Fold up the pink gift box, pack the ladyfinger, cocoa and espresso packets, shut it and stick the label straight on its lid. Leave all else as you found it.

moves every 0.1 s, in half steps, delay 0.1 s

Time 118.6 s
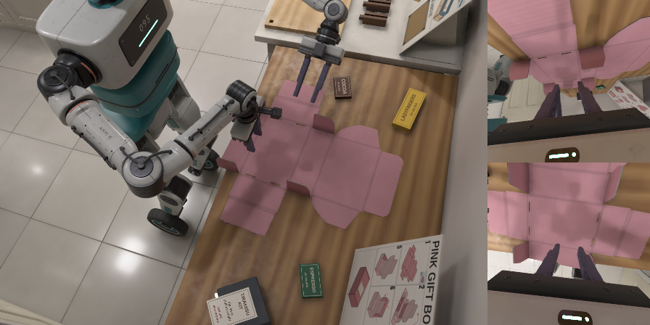C560 R483756417504599510462511408046e429684356 L523748446464560429592510461046e490694539

R519522513496500501500 L540504457503458535500
R519522513496500501500 L542504458503456533500
R518522515496500501500 L544504458503456533500
R516522514496500501500 L544506460501458534500
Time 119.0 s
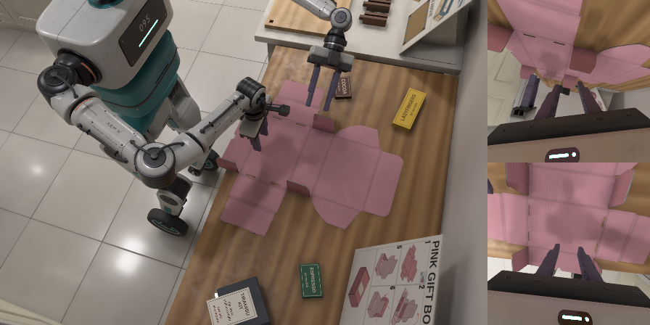C560 R487761420503600507462507408046e434686362 L533748437473554420593536493046e491697532

R517522512496500501500 L544506458501458534500
R517522512496500501500 L544506460503456535500
R517520512497500501500 L540510463501458532500
R517520512497500503500 L534520469501464528500
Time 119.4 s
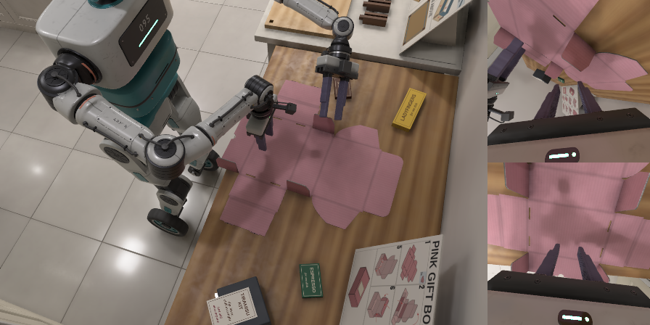C560 R491766423501600504462504408046e438688368 L542750428486549414577560521046e491699526

R517522512495500502500e517502531 L519536483500478517500
R515520512496500501500 L504548495
R508510507 L498534499
R501504503
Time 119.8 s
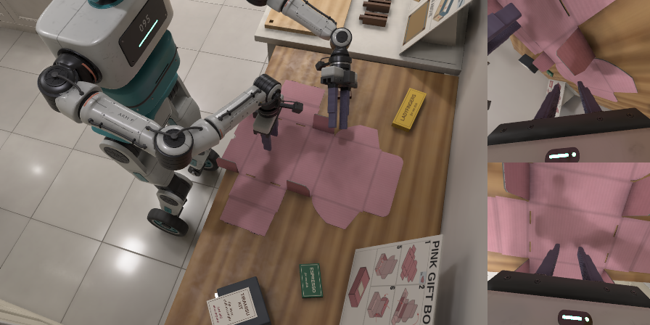C560 R494770425499600501462500408046e441689374 L545758425492548413567568531046e490703521

hold
L499502502
R501504498 L499504502502500501518
R501524496 L498510499500498500500
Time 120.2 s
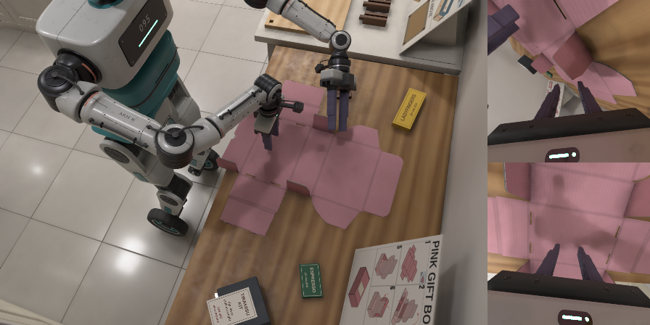C560 R494770425500600501462501408046e441689374 L545759425493548413567567531046e490703522

R502542494 L496516499500496500500e497504509
R503538497 L496522501500494500500e495506513
R502524501 L496520501498494499500e493506514
R500518500 L490514503498496499500e493508519
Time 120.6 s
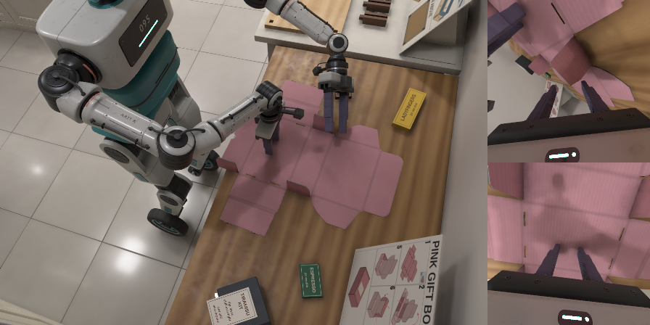C560 R495778424500600501462501408046e440693376 L544762425496548412566567534064e489704524

R500520500 L485508506
R500522500500500500500 L485502506
L487500506499502497500
L483496507495506496500
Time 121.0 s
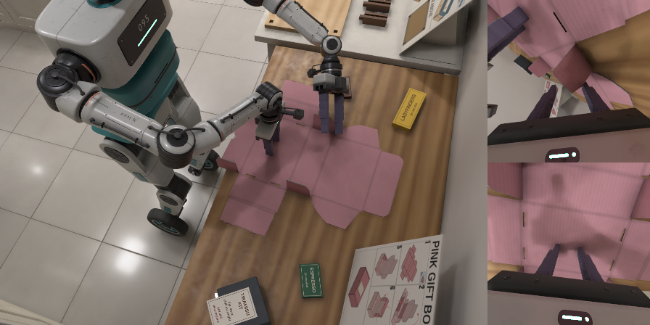C560 R495778424500600500462500408046e440693376 L542763426498547412566567534064e488705529

L478492509493510495500
L473488512490514492500
L470484513489514490500e484520526
L465482515487514489500
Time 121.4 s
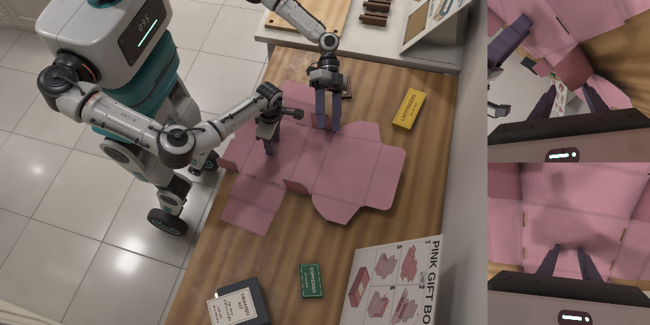C560 R495778424500600500462500408046e440693376 L538759428495541409573563524065e486708534

L460482518485516488500
L455484520483518488500
L452488523481518487500
L449492525480516485500e469534527
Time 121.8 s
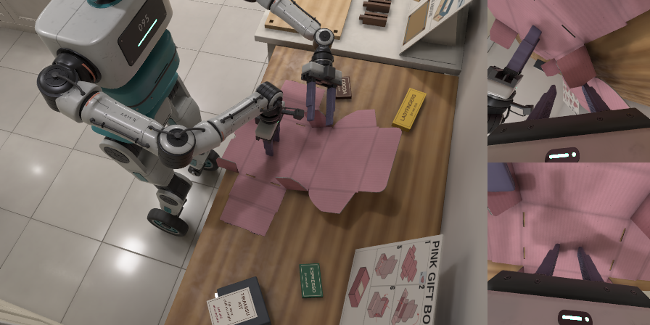C560 R495778424500600500462500408046e440693376 L530754431488531405582556508065e481712541

L449498525480516485500e467536522
L449504525479516486500e468536514
L449510525479516486500e466538507
L452520523481514489500e468536501
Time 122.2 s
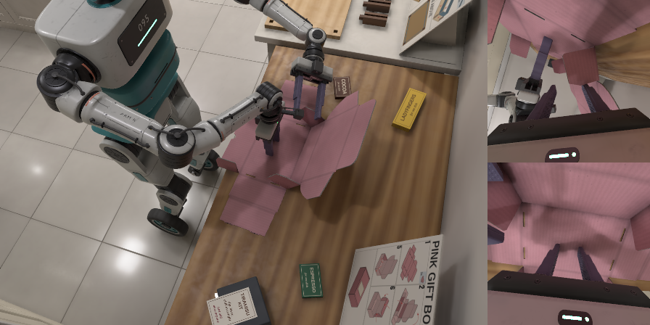C560 R495778424500600500462500408046e440693376 L520752437481517403589544490064e474720545

L454526522482512490500e470536494
L457536519487510494500e471534492
L465540515494508498500e477524494
L478536507
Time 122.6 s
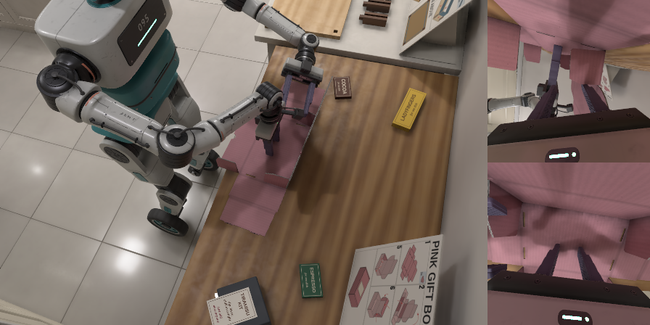C560 R495778424500600500462500408046e440693376 L511754441476505403592533478063e468726545

L493530502
hold
hold
R500496500502500501460
R497472503502500501460
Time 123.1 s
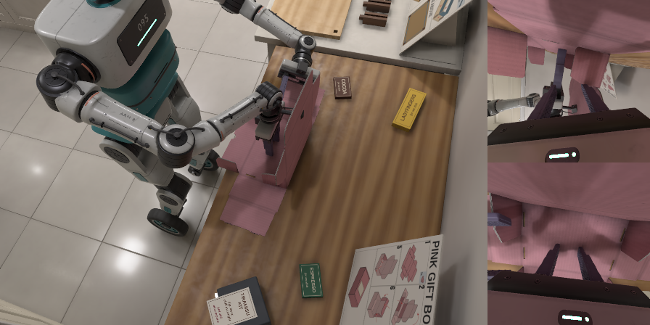C560 R495778424500600500462500408046e440693376 L510755442475504403592531477063e467727545

R487460514500500500460
R469466529501500498500
R451482544502500501467e497492490
R439492555504500501500e501496498
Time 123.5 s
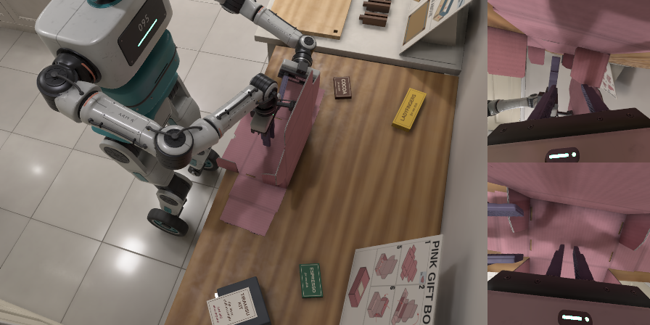C560 R489771429501600501462501408001e440690373 L510755442475504403592532477063e467727545

R432496563e501500503
R432496563504500499500
R432498563
R434500562
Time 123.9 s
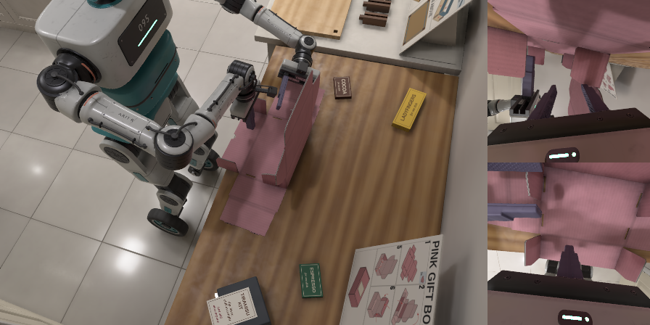C560 R474769443502600503462504408000e440691375 L510755442475504403592532477063e467727545

R449500556504500501500
R465502551
R488504553
R506506555503500499500e516504546
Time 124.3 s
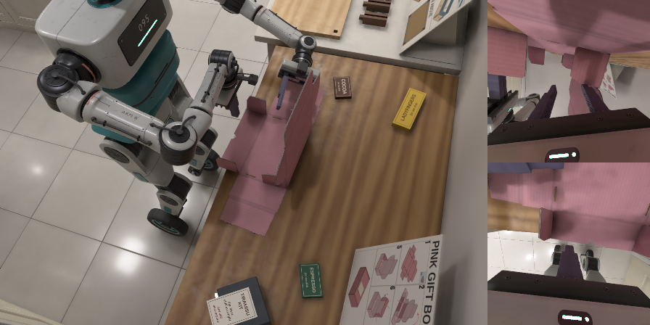C560 R464769456502600505462505408000e443694382 L509755442475504403592532477063e467727545

R516508550504500499500e513502543
R519506543
R514504526
R507502509
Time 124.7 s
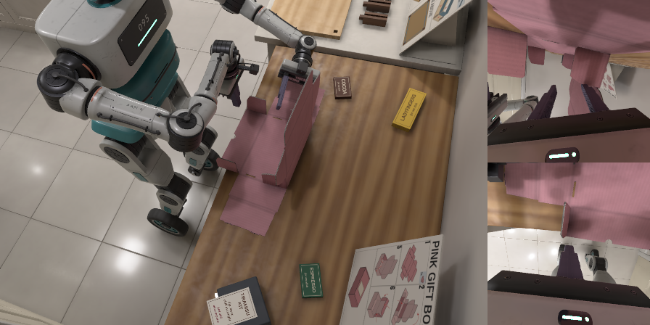C560 R466770466502600506462507408000e445694390 L509755442474504403592532477063e467726545

hold
hold
hold
hold
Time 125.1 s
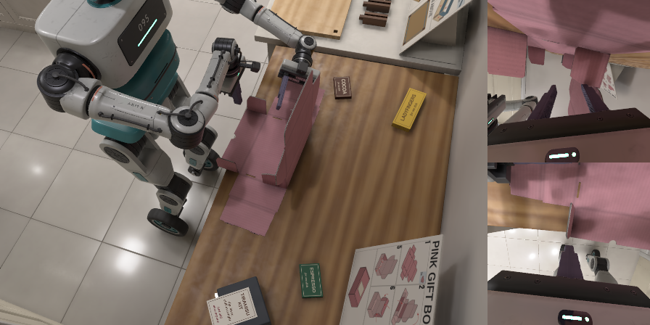C560 R467770467503600507462507408000e445694390 L509755442474504403592532477063e467726545

R503504497
R505504498
hold
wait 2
R512502496
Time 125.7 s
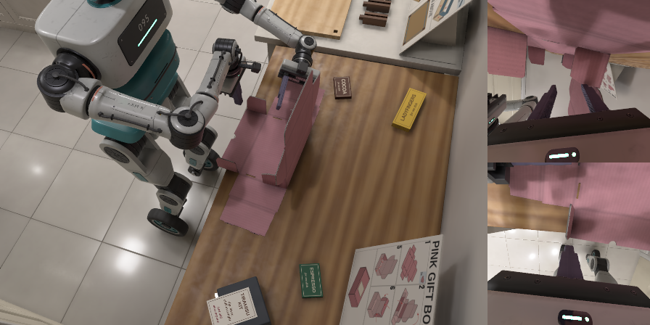C560 R467770467503600507462507408000e445694390 L509755442474504403592532477063e467726545

R520500490
R522498491
R520498492
R515492493
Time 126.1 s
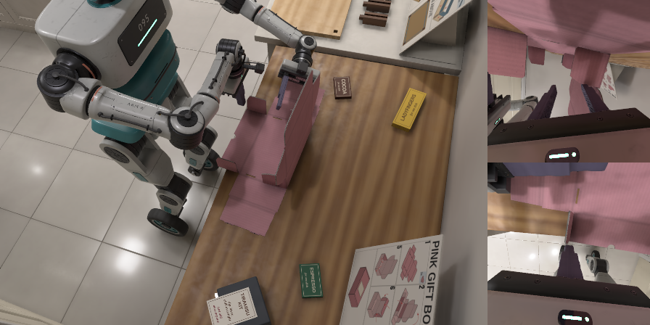C560 R471770465502600507462507408000e445694390 L509755442474504403592532477063e467726545

R515484494
R520476492
R525474490
R530474487
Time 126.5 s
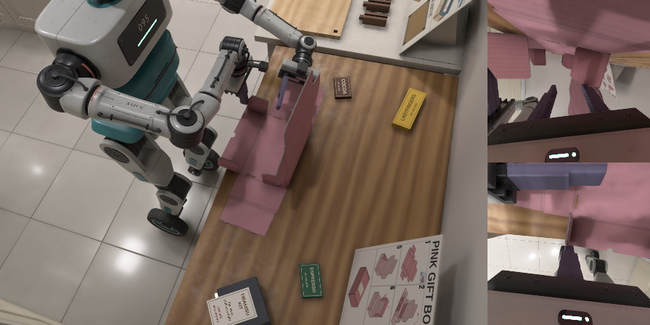C560 R473766464502600507462507408000e446691389 L510755442474504403592531477063e467726545

R537474485
R542476483
R545480482
R550486479
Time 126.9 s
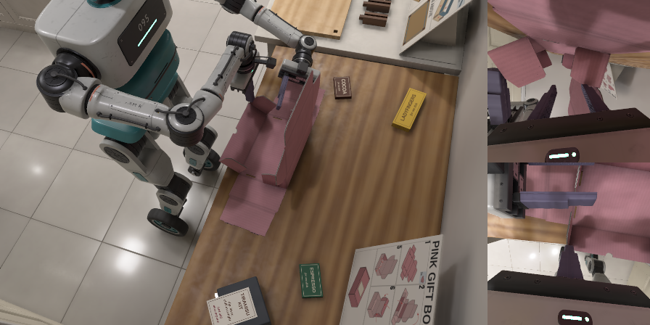C560 R480760461501600507462507408000e446688389 L510755442474504403592531477063e467726544

R550494479
R550502479
R550508479e502492505
R545514480
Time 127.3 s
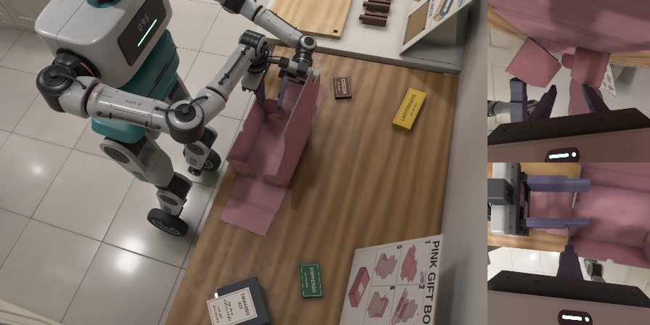C560 R490758457502600507462507408000e447687390 L510755442474504403592531477063e467726544

R538518483 L497528501505500504500
R523516489 L496532501501500490500
L493538502498502476500
L493542502497502472500
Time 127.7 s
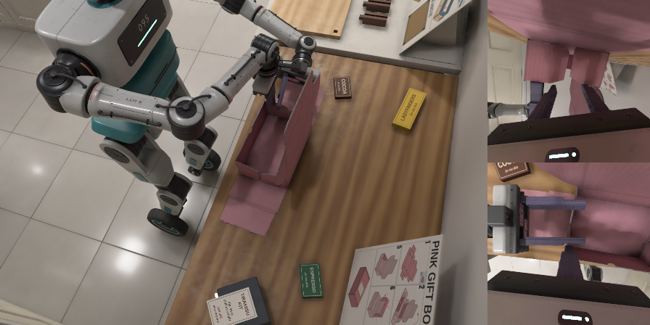C560 R496759455502600507462507408000e447687392 L509755442475504403594523476063e466728544

L493542502497502472500
L495544502498502474500
L495542502501502479500
L492544504504502489500
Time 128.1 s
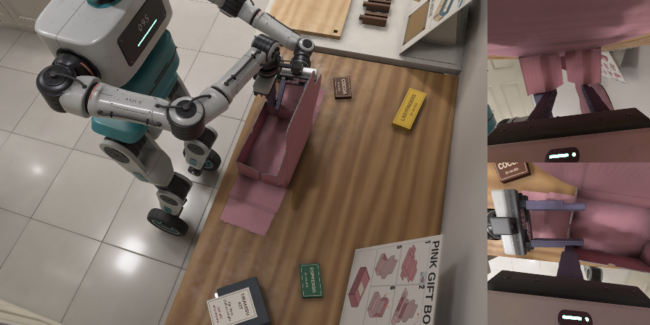C560 R496759454503600507462508408000e447687391 L509757442475503403597498475063e465729543

hold
L487544506506502500500
hold
R497504503499500502534
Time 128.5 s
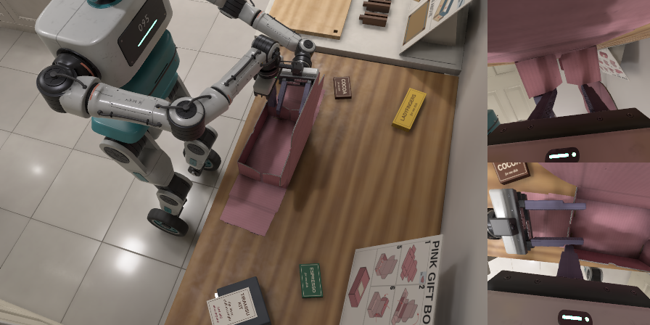C560 R496760454503600507461508408000e447687391 L509757442475502403597494475062e465729542

R493482502 L487544506508502501500
R489458494498498499500 L487544506508502503500
R499464460493500485500 L489546507507502505500
R507484424486502472500 L489546507509500505500
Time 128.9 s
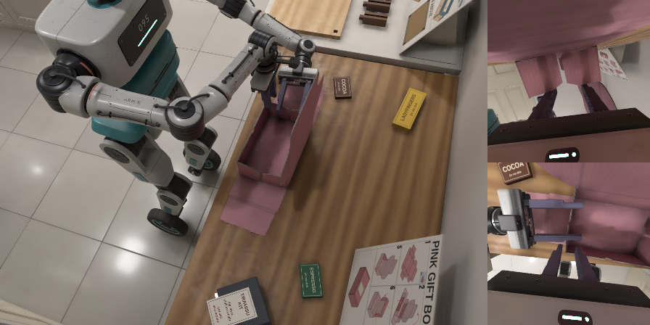C560 R495753451508600504462507408034e447683386 L509757442474502403597496474062e466729542

R511496402483502464500e472476416 L490546505509500503500
R514498393481502462500e467476419
R513500390479502463500
R511500389479502463500
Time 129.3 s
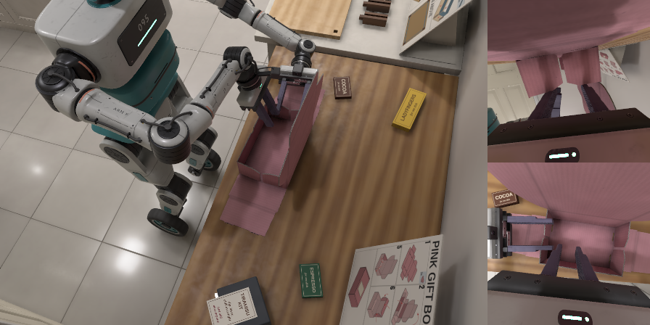C560 R497752427537592490462505408034e439679368 L509757442475502403597497475062e466729542

R511498389480502461500
R511496389480502461500e450496436
R510496391480502461500
R511496394481502464500
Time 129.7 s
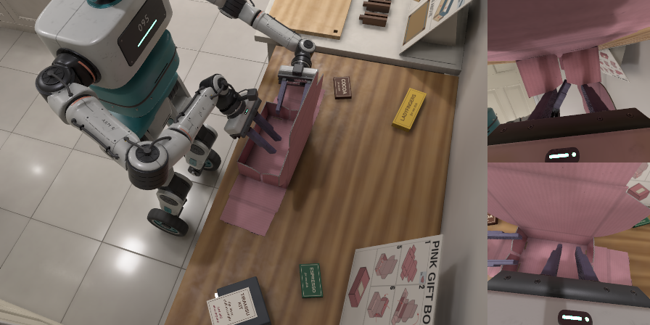C560 R499751403563574476462502407034e427679353 L509757442475502403597497474062e466729542

R509508408482502466500
R508526427485502471500e464528475
R506556458e483536494
R505578485497500497500e499544510
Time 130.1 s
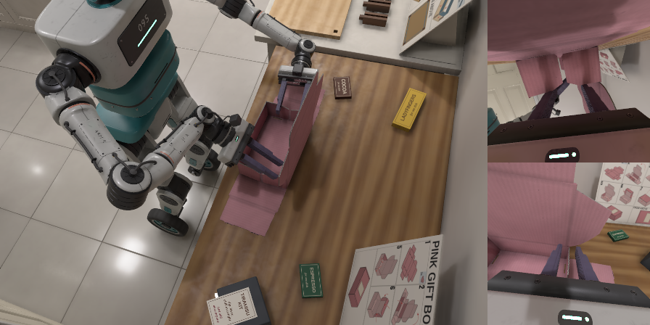C560 R500756387575558469461501408034e419685347 L509757442475503403597497475062e466729542

R503570497e506538515
R502550501e504528512
R502542501e503522510
R503538499
